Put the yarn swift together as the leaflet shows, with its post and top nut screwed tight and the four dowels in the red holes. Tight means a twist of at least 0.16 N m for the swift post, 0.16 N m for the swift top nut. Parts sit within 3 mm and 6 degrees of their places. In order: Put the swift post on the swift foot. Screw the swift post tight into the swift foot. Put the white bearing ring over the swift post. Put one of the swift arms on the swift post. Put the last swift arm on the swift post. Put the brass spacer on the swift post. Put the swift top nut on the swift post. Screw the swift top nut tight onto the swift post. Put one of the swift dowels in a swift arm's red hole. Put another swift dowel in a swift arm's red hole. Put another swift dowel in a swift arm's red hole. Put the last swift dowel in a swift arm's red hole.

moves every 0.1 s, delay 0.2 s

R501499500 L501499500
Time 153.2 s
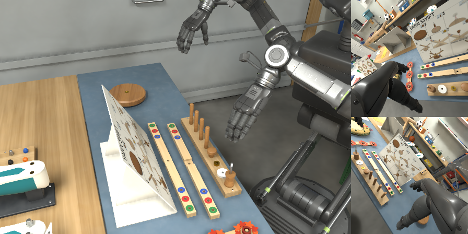C535 R520632551500600500426500433096t515488623i521606624m504606625r487607622l472604602e585605625 L551650443500600500574500567096t515512623i521394624m504394625r487393622l472396602e631621413

hold
Ri501500500r500489501l500498501
Ri502500500m501500500r500458494l502476507
Ri502500500m502500500r502437467l506446496
Rm502500500r503451448l507440468
Rl505463455
Rl501490466
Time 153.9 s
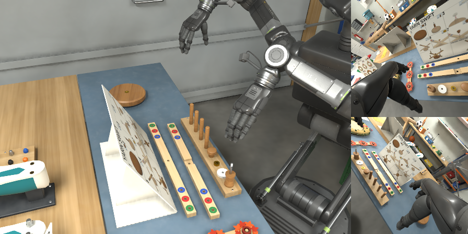C535 R520632551500600500426500433096t515488623i523605624m505606625r488561612l474575609e585605625 L550650443500600500574500567096t515512623i521394624m504394625r487393622l472396602e631621413

Rl500500486
Rr500500495l500501494
R502495500e497503502 L502495500e498504502
R503487500r500500498e492503504 L502487500e496507505
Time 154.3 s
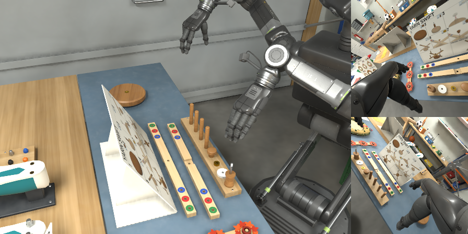C535 R520632551500600500426500433096t515488623i523606624m506606625r490540571l478538563e585605625 L550650443500600500574500567096t515512623i521394624m504394625r487393622l472396602e631621413

R503478501499500501500r500500499e489499505 L502478501500500501500e495505508
R502473501e488494504 L502473501e495500511
R502473500e487490502 L502473500e496497512
R501476499e488488501 L502476499e496496512
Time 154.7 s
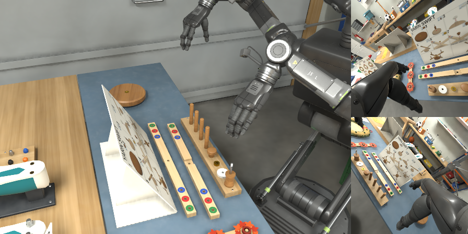C535 R521627551500600499426500433096t515488623i523606624m506606625r490540567l479539560e583605627 L551645444500600500574500567096t515512623i521394624m504394625r487393622l472396602e629622415

R500480499e491487501 L501480499e497495512
R500481498501500500500e492487501 L500483499e497497512
R500485498e493487501 L500487499e497500513
R500492498e494493501 L500495498500500499500e496508511
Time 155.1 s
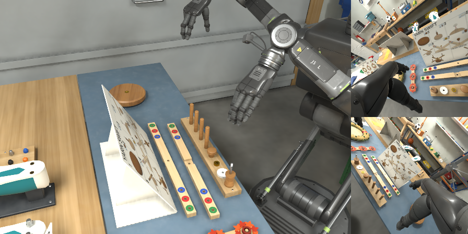C535 R521617552500600499426499433096t515488623i523606624m506606625r490540566l479539560e578601627 L551634444500600500574500567096t515512623i521394624m504394625r487393622l472396602e628621419

Le496508508
hold
R501498499500500500500
hold
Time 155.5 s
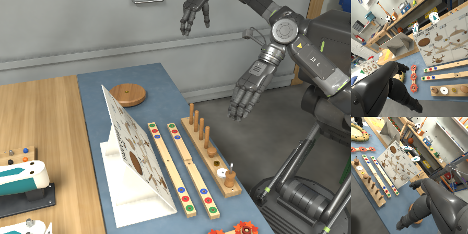C535 R521614551500600500426500433096t515488623i523606624m506606625r490540566l479539560e576597628 L551632443501600500574499567096t515512623i521394624m504394625r487393622l472396602e627623423

hold
Rt500505501i500492501m500495500 L514497493500499501500e510494488
Rt500510501i500486501m500489500 L527496485500498501500e522488475
Rt500511501i500486500m500488500 L541494476500497500500e534483466
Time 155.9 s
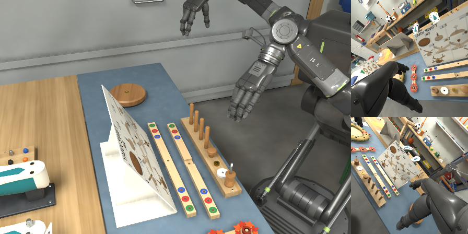C535 R521614551500600500426500433096t515488623i523606624m506606625r490540566l479539560e576598628 L551632443501600500574500567096t515512623i521394624m504394625r487393622l472396602e627623423

Rt500513500i501489500m500488500 L548494473500497500500e543478464
Rt500512500i501488500m500488500 L552493471500496500500e550474465
Rt500512500i500488500m500488500 L553494471500496499500e556472468
Rt500511500i500495500m500489500 L553494471501497499500e558473474
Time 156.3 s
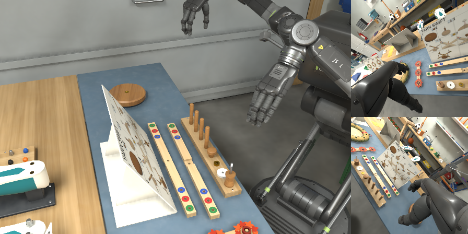C535 R521614551500600500426500433075t515501624i523589625m506593625r490540566l479539560e576598628 L565630435499600499572501570096t515512623i521394624m504394625r487393622l472396602e641617410

Rt500504500i500497500m500495500 L553493471501497499500e563471479
Rt500503500m500496500 L552493470501496500500e563479484
Rt500502500i500498500 L552493470500496500500e558491489
Rt501515498i499492499m500492498r500501498l500501498 L552494470500496499500
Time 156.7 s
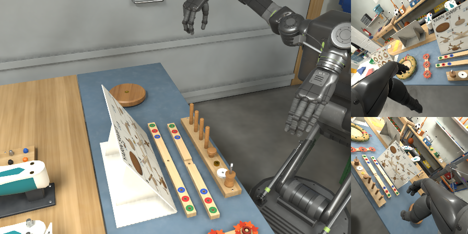C535 R521614551500600500426500433050t515514624i524579625m506579625r490540566l479539560e576598628 L586628423500600500568500573096t515512623i521394624m504394625r487393622l472396602e665606399

Rt500502500i500499500m500499500r500501500l501500500 L551494471500496500500
Ri500502500 L552494470500496500500
Rr500500501l500500501 L552494470500496499500
L552494470500496499500
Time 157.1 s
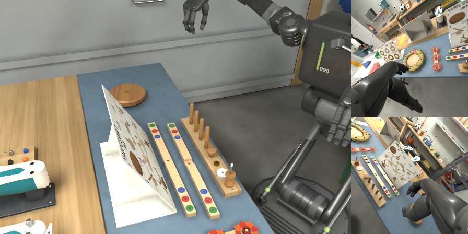C535 R521614551500600500426500433036t516522624i523573625m506574624r490540565l479539559e576598628 L608626411499600500563501577096t515512623i521394624m504394625r487393622l472396602e689605395

L551495471500497499500
L551495471500497500500
L551494470500496500500
L551494470500496500500
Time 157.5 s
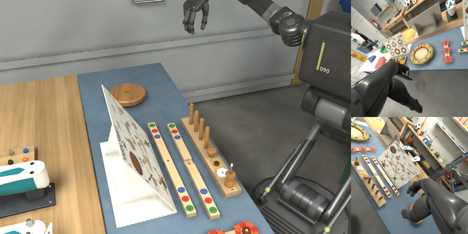C535 R521614551500600500426500433045t515517624i524577625m506577625r490540566l479539560e576598628 L629623399500600499559501581096t515512623i521394624m504394625r487393622l472396602e713609397

L551494470501496500500
L551495471500496499500
L549495471500496499500
L540496476500497500500
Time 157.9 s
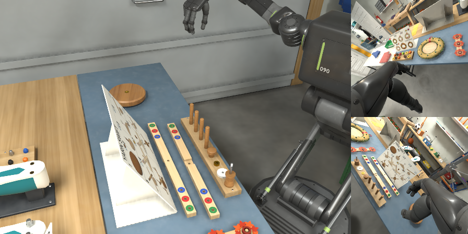C535 R521614551500600500426500433045t515517624i524577625m506577625r490540566l479539560e576598628 L651621387499600500555501584096t515512623i521394624m504394625r487393622l472396602e733613406

L530496482500498500500
L515498490
hold
hold
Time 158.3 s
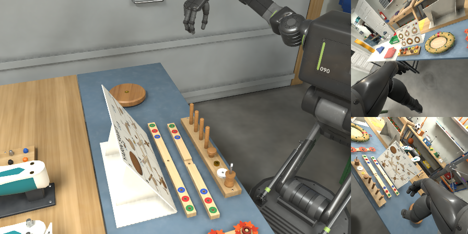C535 R521613551500600500426500433045t515517624i524577625m506577625r490540566l479539560e576598628 L668619377499600500551501586096t515512623i521394624m504394625r487393622l472396602e744615414

hold
hold
hold
hold
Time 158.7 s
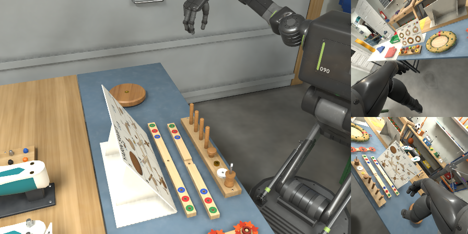C535 R521614551500600500426500433045t515517624i524577625m506577625r490540566l479539560e576598628 L669619376500600500551500586096t515512623i521394624m504394625r487393622l472396602e744615414

L499499499
hold
R498499499
hold
R499500499
hold
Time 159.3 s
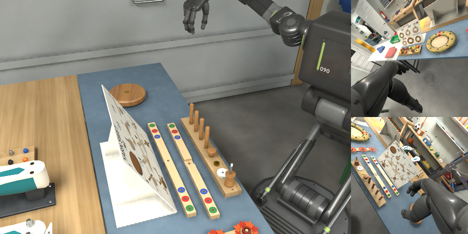C535 R521613551500600500426500433045t515517624i524577625m506577625r490540566l479539560e576598628 L669619376500600500551500586096t515512623i521394624m504394625r487393622l472396602e744615414

L499500499 B501497498
B504488492
B507475484
B510462476
L492497504 B513453470
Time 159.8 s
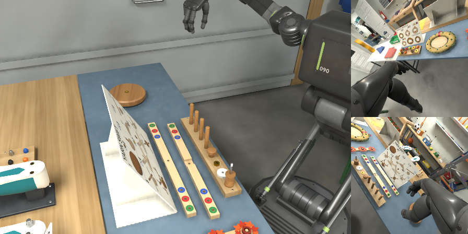C535 R521613553499600500426500433045t515517624i524577625m506577625r490540566l479539560e575598629 L667620376499600500552501586096t515512623i521394624m504394625r487393622l472396602e742615415

B515445465
B516441462
B515441462
B514445465
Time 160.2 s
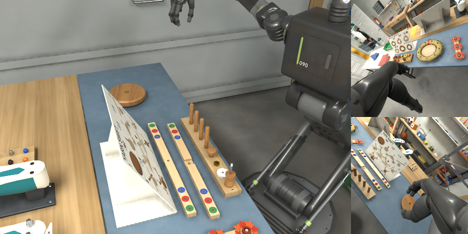C535 R506614576500600500420500440045t515517624i524577625m506577625r490540566l479539560e568598647 L636619388500600500559500581096t515512623i521394624m504394625r487393622l472396602e715615418

B513451469
B511461475
B508472481
B504485490
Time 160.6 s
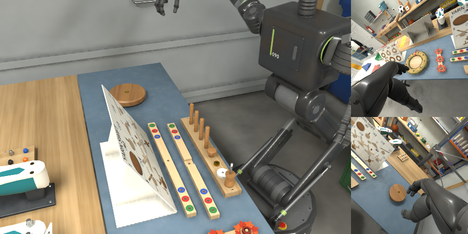C535 R491614606500600500414500449045t515517624i524577625m506577625r490540566l479539560e561598670 L602619405500600500567500574096t515512623i521394624m504394625r487393622l472396602e684615427

hold
R503497496
hold
hold
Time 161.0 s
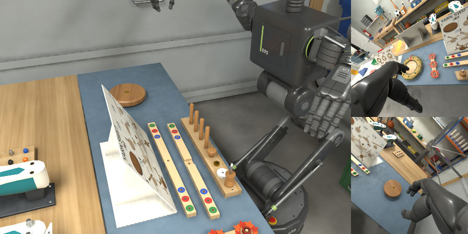C535 R488614616500600500412500452045t515517624i524577625m506577625r490540566l479539560e559598677 L591619411500600500570500572096t515512623i521394624m504394625r487393622l472396602e673615431

hold
hold
hold
hold
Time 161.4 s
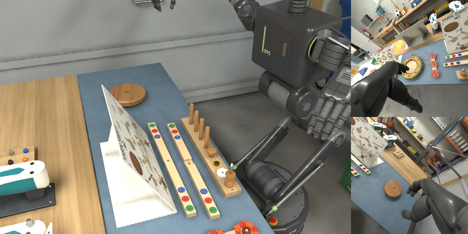C535 R488613616500600500412500452045t515517624i524577625m506577625r490540566l479539560e559598677 L592619411499600500570500572096t515512623i521394624m504394625r487393622l472396602e673615430

hold
R499500499
R497501499
R495503497498499499500
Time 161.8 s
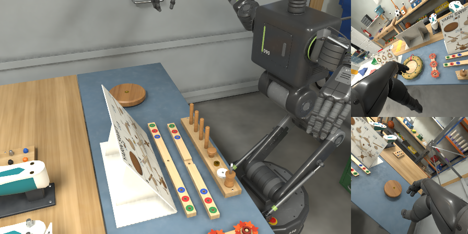C535 R488613616500600500412500452045t515517624i524577625m506577625r490540566l479539560e559598677 L591619411499600500570500572096t515512623i521394624m504394625r487393622l472396602e673615431

R492505495497499499500e491508499
R490508492496499498500e488512499
R487511490495499498500e485514498
R485513487494498498500e482515496
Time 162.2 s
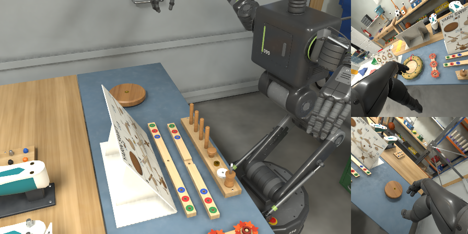C535 R487615615500600498413499451045t515517624i524577625m506577625r490540566l479539560e558600677 L591619411499600500570500572096t515512623i521394624m504394625r487393622l472396602e673615431

R483515483494497497500e479517495
R481517479493497496500e474521492
R480520475492496496500e472524490
R479522469492496496500
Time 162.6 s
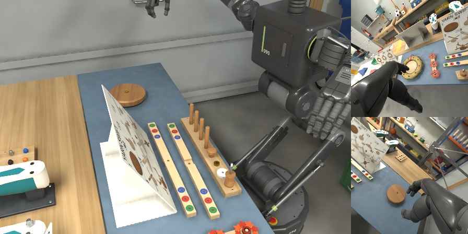C535 R481620609504599490414498449045t515517624i524577625m506577625r490540566l479539560e550606676 L591619411499600500570500572096t515512623i521394624m504394625r487393622l472396602e673615430

R479523464492495496500
R480525458492495495500
R482526452493494495500e465525474
R484527445494493495500e465525469
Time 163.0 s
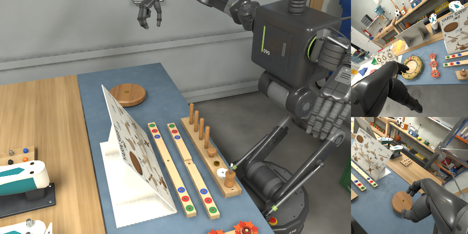C535 R473629597511597479417497444045t515517624i524577625m506577625r490540566l479539560e538616670 L591619411500600500570500572096t515512623i521394624m504394625r487393622l472396602e673615431

R488526439494492495500e465523464
R492526434494491495500e466522459
R497525429496491496500e468519456
R503523425497491497500e470517451
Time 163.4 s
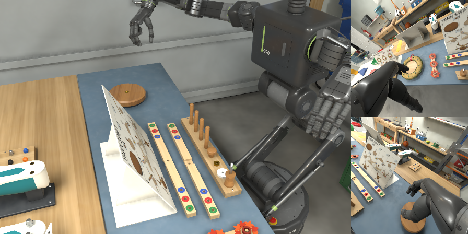C535 R467639574522593471423498436045t515517624i524577625m506577625r490540566l479539560e523627657 L591619411499600500570500572096t515512623i521394624m504394625r487393622l472396602e673615431

R509523421498490497500e472515446
R516521418498489498500e475511442
R522518417499488500500e479508439
R529516419500488501500e484505438
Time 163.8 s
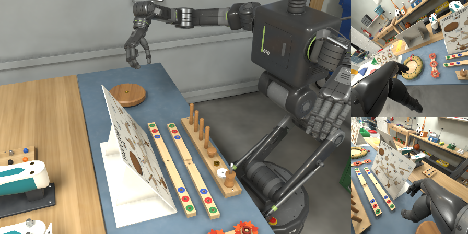C535 R468650543531591471433499426046t515517624i524577625m506577625r490540566l479539560e510634637 L591619410500600500570500572096t515512623i521394624m504394625r487393622l472396602e673615430

R535514421501488502500e489503438
R540513424502488503500e493499437
R544511427502488505500e498496437
R547510431502488506500e502494439
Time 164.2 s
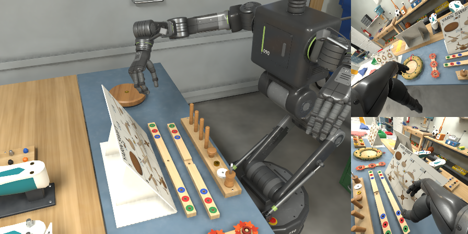C535 R479657509536591478448500415046t515517624i524577625m506577625r490540566l479539560e502637611 L591620410500600500570500572096t515512623i521394624m504394625r487393622l472396602e673615430

R550508437502488507500e507492441
R551507444503488508500e510490444
R551505449502488509500e514489447
R550506455502490509500e516490452
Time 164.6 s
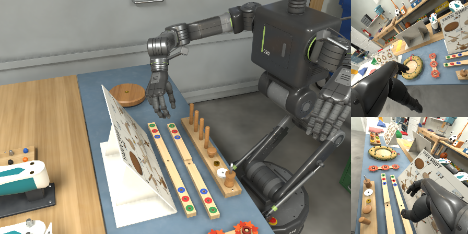C535 R498662480532594488464501407046t515517624i524577625m506577625r490540566l479539560e503634585 L591620410500600500570500572096t515512623i521394624m504394625r487393622l472396602e673615430

R550505459501490509500e518489455
R547505465501490509500e519489460
R543504470501491509500e520488465
R540503475500492509500e520490468
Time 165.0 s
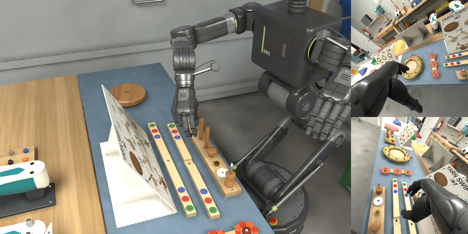C535 R519665460521598496479501402046t515517624i524577625m506577625r490540566l479539560e509630564 L591620410500600500570500572096t515512623i521394624m504394625r487393622l472396602e673615430

R536503479500493508500e519491474
R532502483500494507500
R527502486500495506500
R522502489500496505500
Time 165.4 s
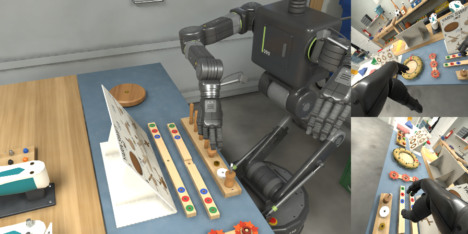C535 R535668449509600500491501400046t515517624i524577625m506577625r490540566l479539560e517625551 L591620410500600500570500572096t515512623i521394624m504394625r487393622l472396602e673615430

R517501492499496504500e511494488
R512500495499497503500e508494491
R507499498e506498493
R503499501500500501500
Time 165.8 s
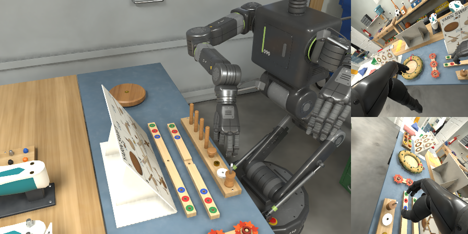C535 R544669443502600500498500400046t515517624i524577625m506577625r490540566l479539560e523624544 L591620410500600500570500572096t515512623i521394624m504394625r487393622l472396602e673615430

hold
hold
R500499501
hold
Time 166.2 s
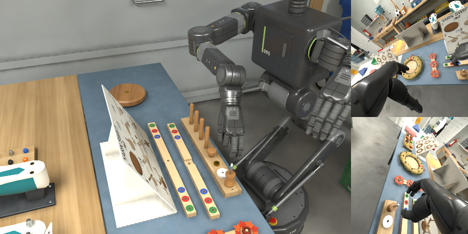C535 R546669442500600500499500400046t515517624i524577625m506577625r490540566l479539560e524623543 L591620410500600500570500572096t515512623i521394624m504394625r487393622l472396602e673615430

R501504501
R501514501
R501526502
R500534501
R500538501
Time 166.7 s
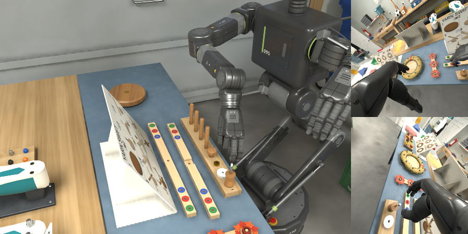C535 R546673442500600500499500400046t515517624i524577625m506577625r490540566l479539560e524624543 L591620410500600500570500572096t515512623i521394624m504394625r487393622l472396602e673615430

R500539501500499500500
R501537502e506518499
R501532502e506515498
R501525501e507515499
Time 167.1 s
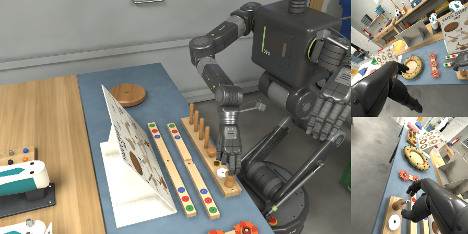C535 R546689442500600500500500400046t515517624i524577625m506577625r490540566l479539560e526633543 L591620410500600500570500572096t515512623i521394624m504394625r487393622l472396602e673615430

R500520501e508519500
R500514501e507517500
hold
hold
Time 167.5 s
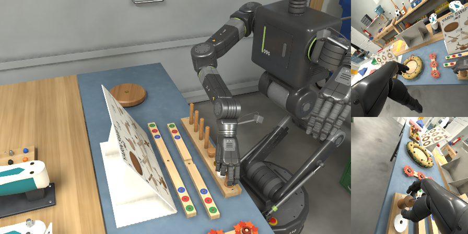C535 R547700442500600500500500400046t515517624i524577625m506577625r490540566l479539560e528640543 L591620410500600500570500572096t515512623i521394624m504394625r487393622l472396602e673615430

hold
Rt500506500i500495500m500495500
hold
Rt500506500i500495500m500495500
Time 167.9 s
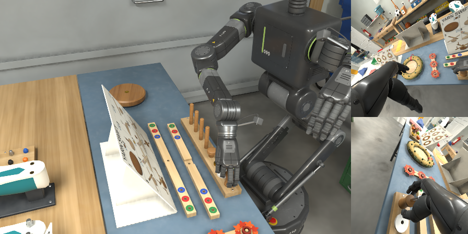C535 R547701442500600500500500400045t515517624i524577625m506577625r490540566l479539560e529643543 L591620410500600500570500572096t515512623i521394624m504394625r487393622l472396602e673615430

Rt500504500i500496500m500495500
Rt500504500i500496500m500495500
Rt500504500i500496500m500495500
Rt500504500i500496500m500495500
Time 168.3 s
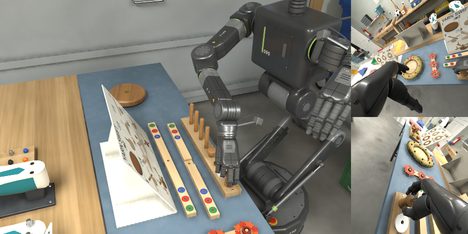C535 R547701442500600500500500400031t515524624i524571625m506569625r490540566l479539560e529643543 L591620410500600500570500572096t515512623i521394624m504394625r487393622l472396602e673615430

Rt500505500i500496500m500495500
Rt499500500i500496500m500497500
Ri500496500m500500499
Rt500502499i499500500m500498499
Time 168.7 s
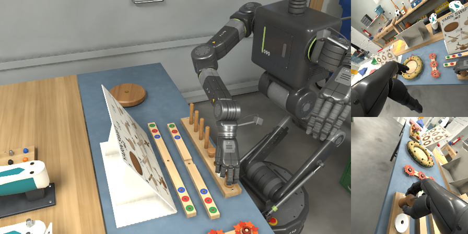C535 R546701442500600500500500400023t515527625i524566625m506565626r490540566l479539560e529642543 L591620410500600500570500572096t515512623i521394624m504394625r487393622l472396602e673615430

Rt501514497i499497499m500494498r500500499l500500499
Rt502524493i499492497m500489496r500500497l501500497
Rt503526491i499489496m500487495
Rt502525491i499489496r500500497l501500497
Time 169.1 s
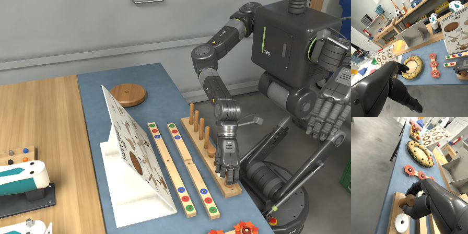C535 R547701442500600500500500400022t515528624i523565625m506564625r490540566l478539559e529642543 L591620410500600500570500572096t515512623i521394624m504394625r487393622l472396602e673615430

Rt502525491i498488496m499486494r500500497
Rl500500498
Rt502526490r500500497l500500498
Rl500501498
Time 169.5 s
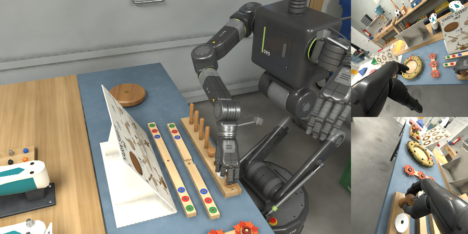C535 R546701442500600500500500400020t516529624i524564625m506564625r490540562l479539556e529642543 L591620410500600500570500572096t515512623i521394624m504394625r487393622l472396602e673615430

Rt502527490i498487496m500485494r500500497l500501498
Rl500501498
R500499502
R501499503r499501498l500501498
hold
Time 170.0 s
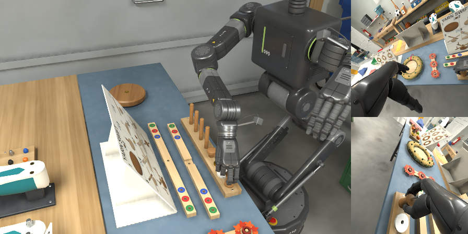C535 R547701442500600500500500400020t516529624i523564625m507564625r491540558l479541553e529642543 L591620410500600500570500572096t515512623i521394624m504394625r487393622l472396602e673615430

hold
Rr500502499
hold
R500498501
R500492501
R500483502
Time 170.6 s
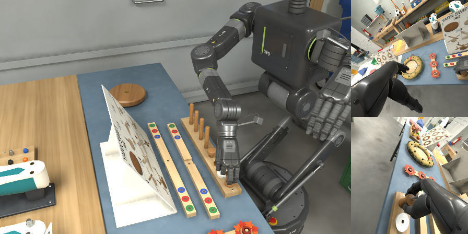C535 R547701443500600500500500400020t516529624i523564625m507564625r490542556l478542551e528643543 L591620410500600500570500572096t515512623i521394624m504394625r487393622l472396602e673615430

R497471506
R492463511
R482469524
R473480538e469490534
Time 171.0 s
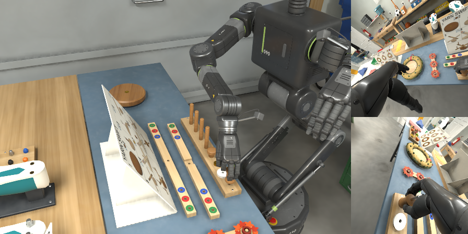C535 R546695443500600500500500400020t516529624i523564625m507564626r490543556l478542551e526640544 L591620410500600500570500572096t515512623i521394624m504394625r487393622l472396602e673615430

R468490546e468495542
R466493548500499499500e470497545
R467495547e475499546
R466495547e478498547
